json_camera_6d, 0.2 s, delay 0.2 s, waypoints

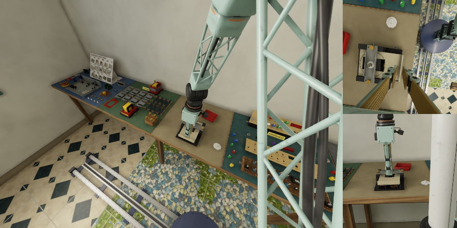R 119 127 788, 0 70 72, -48 63 -61, 20. Camera 782, 0 -70 -72
{"arm": {"position": [0.119, 0.127, 0.788], "rotation": [0.876, 0.345, -0.336, -0.482, 0.629, -0.610], "gripper": 0.020}}

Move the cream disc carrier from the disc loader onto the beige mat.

{"arm": {"position": [0.109, 0.155, 0.814], "rotation": [0.877, 0.346, -0.335, -0.481, 0.628, -0.611], "gripper": 0.020}}
